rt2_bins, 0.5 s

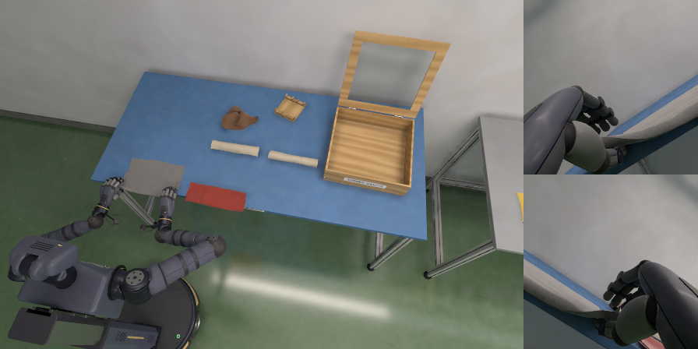R 545 -131 874, 86 9 -50, 50 5 87, 25, tips 15 26 125, 21 66 125, 4 66 126, -13 65 122, -28 72 110. L 556 123 874, 85 -15 -50, -49 9 -87, 28, tips 16 -24 124, 21 -67 125, 4 -67 125, -12 -67 122, -28 -67 109. Base. Camera -43 -752 2341, 46 11 -88, 16 -99 -4

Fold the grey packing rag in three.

0 128 128 128 128 128 128 238 128 134 128 128 122 128 128 121 128 128 121 128 129 120 128 128 128 128 128 128 128 221 128 124 128 128 134 128 128 134 128 128 134 128 128 134 128 128 128 128
